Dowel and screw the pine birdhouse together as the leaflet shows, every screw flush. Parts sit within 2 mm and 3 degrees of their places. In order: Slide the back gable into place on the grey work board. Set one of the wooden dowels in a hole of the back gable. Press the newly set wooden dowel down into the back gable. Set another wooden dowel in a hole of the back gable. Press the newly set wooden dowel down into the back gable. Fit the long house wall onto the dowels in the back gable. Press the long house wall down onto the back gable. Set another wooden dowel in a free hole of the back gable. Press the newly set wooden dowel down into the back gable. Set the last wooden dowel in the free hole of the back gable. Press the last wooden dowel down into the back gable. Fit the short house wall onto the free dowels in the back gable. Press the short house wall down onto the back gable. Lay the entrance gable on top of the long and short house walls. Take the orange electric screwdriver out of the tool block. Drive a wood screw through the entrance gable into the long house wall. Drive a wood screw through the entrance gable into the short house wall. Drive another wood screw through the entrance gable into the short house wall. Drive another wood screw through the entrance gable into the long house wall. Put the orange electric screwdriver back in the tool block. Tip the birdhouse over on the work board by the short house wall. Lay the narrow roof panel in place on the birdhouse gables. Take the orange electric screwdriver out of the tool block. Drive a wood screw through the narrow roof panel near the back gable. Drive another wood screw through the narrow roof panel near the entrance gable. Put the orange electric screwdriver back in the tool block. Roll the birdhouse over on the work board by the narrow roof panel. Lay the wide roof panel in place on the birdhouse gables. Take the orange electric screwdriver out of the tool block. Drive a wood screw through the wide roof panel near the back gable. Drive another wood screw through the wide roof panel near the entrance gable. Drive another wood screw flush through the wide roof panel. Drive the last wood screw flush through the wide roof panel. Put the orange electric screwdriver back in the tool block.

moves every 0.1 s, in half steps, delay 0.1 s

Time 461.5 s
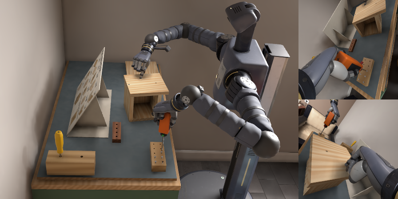C534 R511727641484588454474452416000t521544580i517550625m506544574r490540566l478538560e573703744 L536720537497600499577502436033t531480624i522429626m506436625r490457556l478458551e620696483

L496510499
L496510499
L496510499
Ri499504501 L496512499
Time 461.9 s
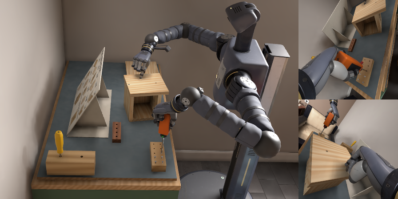C534 R511727642484588454474452416000t521544580i517551625m506544574r490540566l478538560e573703744 L536721537497600499577502436033t531480624i522429626m506436625r490457556l478458551e620696483

L496510499
Ri499503500
Ri499502500 L497508498
hold
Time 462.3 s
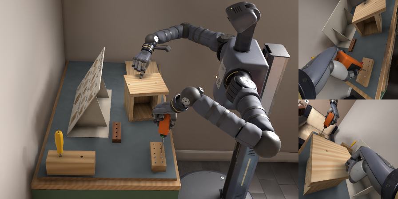C534 R511727642484588454474452417000t521544580i517552626m506544574r490540566l478538560e573703744 L536721537497600499577502436033t531480624i522429626m506436625r490457556l478458551e620696483

hold
L496508499
hold
hold
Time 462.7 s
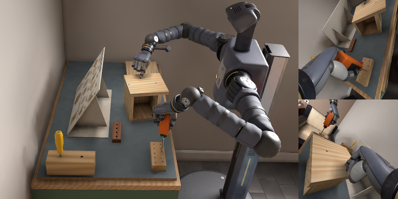C534 R511727641484588454473452417000t521544580i517551625m506544574r490540566l478538560e572703744 L536721537497600500577502436033t531480624i522429626m506436625r490457556l478458551e620696483

hold
L496492499
L496474499
L496456499
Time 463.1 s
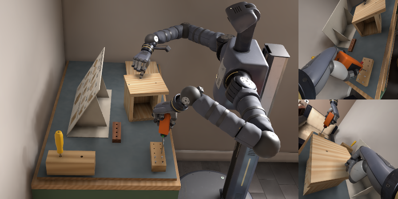C534 R511727641484588454473452416000t521544580i517550625m506544574r490540566l478538560e572703744 L536720537497600499577502436033t531480624i522429626m506435625r490457556l478458551e620696483

L497448500
L497454500
L497464500i500518495m499516492
L494480501
